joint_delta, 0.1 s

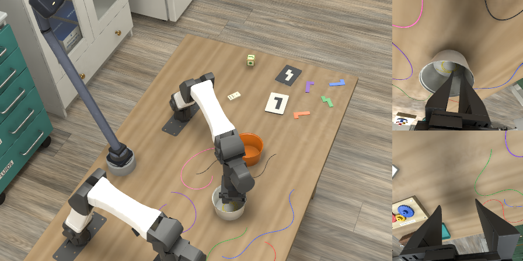R joints 1 25 75 81 90 2, 399 -293 917, -1 0 -100, 2 100 0, 75. L joints 35 39 66 66 87 -26, 426 60 859, 10 -13 -99, 87 49 3, 18. Camera 928 -766 2318, -39 52 -76, 84 54 -7

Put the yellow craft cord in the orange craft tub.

L500495524468475424500
